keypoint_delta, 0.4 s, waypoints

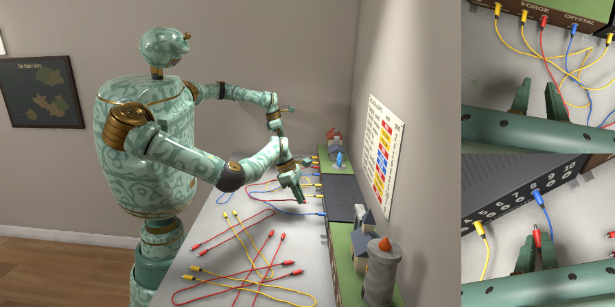R 229 568 980, 38 91 -19, -44 -1 -90, 11. L 224 480 1362, 33 94 -7, -21 0 -98, 24. Base. Camera 641, -2 36 93, 100 5 0

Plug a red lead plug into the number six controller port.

R545526508500500518519501533 L500500500500500499500500499 B500500500
